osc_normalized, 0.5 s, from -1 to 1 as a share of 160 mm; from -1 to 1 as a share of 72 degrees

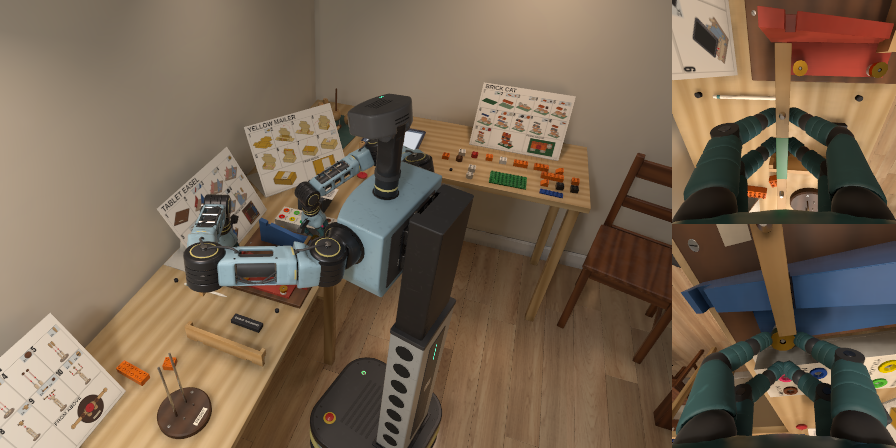R 411 -180 51, 2 -26 -97, 100 8 0, 19, tips 19 -19 129, 19 17 130, -19 4 130, -19 -5 130. L 485 200 162, 4 1 -100, -97 -26 -4, 5, tips 19 9 130, 19 -12 131, -19 -12 130, -19 9 130. Base. Camera -407 903 1212, 43 -64 -64, -82 -57 1

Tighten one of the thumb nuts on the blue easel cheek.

[-0.024, 0.001, -0.001, -0.001, 0.000, -0.194, 0.92, 0.000, 0.000, 0.000, 0.000, 0.000, 0.000, 0.000, 0.000, 0.000, 0.000, 0.000, 0.000, 0.000, 0.000, 0.000, 0.000, 0.000, 0.000, 1.00, 0.000, 0.000, 0.000, 0.000, 0.000, 0.000, 0.000, 0.000, 0.000, 0.000, 0.000, 0.000, 0.000, 0.000, 0.000]
